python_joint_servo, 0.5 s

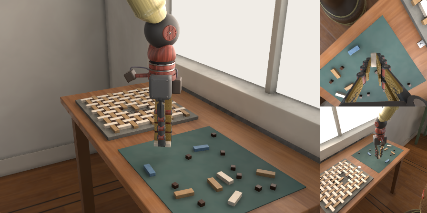R joints 22 28 34 87 0 31 34, 565 -213 65, 0 0 -100, 82 57 0, 15. Torso joints 249. Camera -22 -734 469, 69 62 -38, 67 -74 0
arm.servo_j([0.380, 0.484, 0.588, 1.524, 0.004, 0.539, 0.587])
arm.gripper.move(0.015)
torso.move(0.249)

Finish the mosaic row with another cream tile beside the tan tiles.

arm.servo_j([0.189, 0.516, 0.567, 1.476, 0.002, 0.573, 0.590])
arm.gripper.move(0.013)
